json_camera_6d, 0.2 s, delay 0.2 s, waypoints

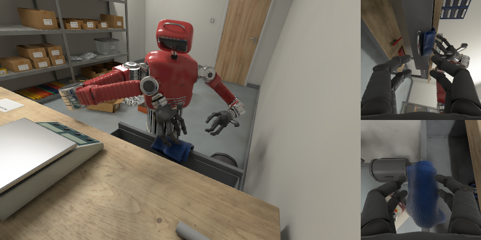R -12 72 712, 43 87 25, -41 44 -80, 60, tips 18 -38 147, 18 38 147, -18 45 147, -18 -39 147. L 155 38 887, -76 41 -50, -2 -79 -61, 41, tips 18 28 146, 18 -28 147, -18 -28 147, -18 28 147. Camera 578, 12 -84 -52
{"right": {"position": [-0.012, 0.072, 0.712], "rotation": [0.808, -0.238, -0.540, -0.408, 0.435, -0.802], "gripper": 0.060, "thumb": [0.018, -0.038, 0.147], "index": [0.018, 0.038, 0.147], "middle": [-0.018, 0.045, 0.147], "ring": [-0.018, -0.039, 0.147]}, "left": {"position": [0.155, 0.038, 0.887], "rotation": [0.645, 0.459, -0.611, -0.019, -0.789, -0.614], "gripper": 0.041, "thumb": [0.018, 0.028, 0.146], "index": [0.018, -0.028, 0.147], "middle": [-0.018, -0.028, 0.147], "ring": [-0.018, 0.028, 0.147]}}

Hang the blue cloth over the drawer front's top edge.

{"right": {"position": [-0.016, 0.043, 0.698], "rotation": [0.807, -0.238, -0.541, -0.411, 0.433, -0.802], "gripper": 0.061, "thumb": [0.018, -0.038, 0.147], "index": [0.018, 0.038, 0.147], "middle": [-0.018, 0.038, 0.146], "ring": [-0.018, -0.039, 0.147]}, "left": {"position": [0.154, 0.038, 0.887], "rotation": [0.649, 0.460, -0.606, -0.016, -0.788, -0.616], "gripper": 0.041, "thumb": [0.018, 0.028, 0.146], "index": [0.018, -0.029, 0.147], "middle": [-0.018, -0.029, 0.147], "ring": [-0.018, 0.029, 0.147]}}
